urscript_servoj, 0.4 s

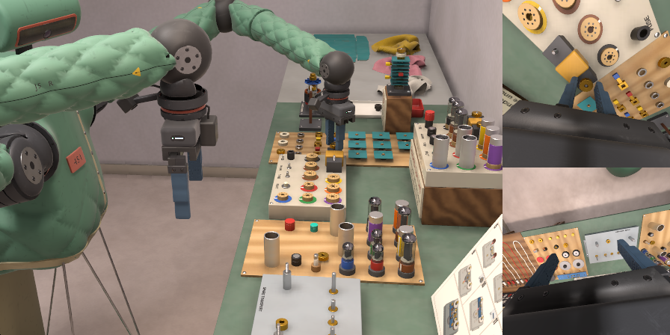R joints 15 118 5 116 124 -96 25, 508 -539 347, 0 0 -100, 0 100 0, 110. L joints 112 50 -112 106 -78 82 -94, 757 264 83, 0 0 -100, -55 83 0, 32. Torso joints 489. Base. Camera 676 -1408 793, -8 90 -42, 100 7 -3
servoj([0.2689, 2.0561, 0.0807, 2.0251, 2.1555, -1.6690, 0.4380]) # right
rq_move(0) # right
servoj([1.9504, 0.8778, -1.9462, 1.8560, -1.3652, 1.4288, -1.6382]) # left
rq_move(180) # left
set_torso([0.489])
set_base([0.000, 0.000, 0.0000])

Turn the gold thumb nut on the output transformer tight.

servoj([1.9940, 0.8636, -2.0024, 1.8566, -1.3462, 1.4016, -0.7134]) # left
set_base([0.000, 0.000, -0.0001])
